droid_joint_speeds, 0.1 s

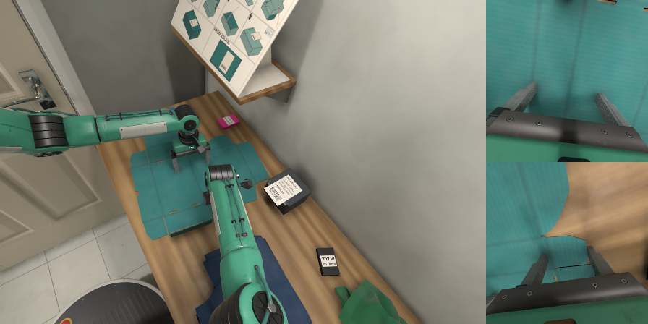R joints 53 1 -88 57 57 -69 78, 576 73 15, 2 6 -100, -28 -96 -6, 72. L joints 29 24 -32 67 45 -84 -91, 607 265 16, -6 -18 -98, -95 30 0, 110. Torso joints 831. Base. Camera 330 -204 803, 45 37 -81, 76 -64 13

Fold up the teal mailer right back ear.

[-0.02, 0.17, 0.06, 0.28, -0.03, 0.12, 0.06, 0.35, 0.00, 0.00, 0.00, 0.01, 0.00, 0.00, 0.01, 0.00, 0.000, 0.000, 0.000, 0.00]
